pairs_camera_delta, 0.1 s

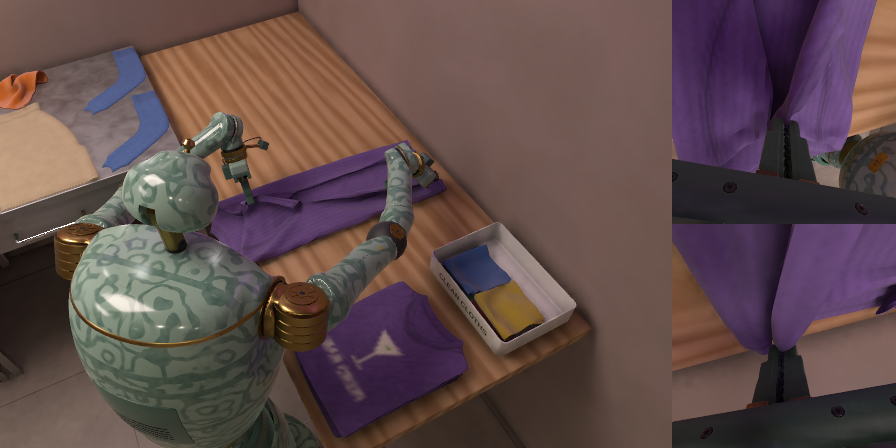R 280 -144 1589, 53 11 84, -57 -69 45, 3. L -241 -70 1515, 24 88 41, 23 36 -90, 3. Base. Camera 1984, -3 -64 -77

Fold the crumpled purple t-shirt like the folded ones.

R: position x=+0 y=+3 z=+4 rotation rx=-0.7 ry=+0.4 rz=-0.2 grip=-2 | L: position x=+4 y=-4 z=+13 rotation rx=-2.2 ry=+2.3 rz=-0.4 grip=-3
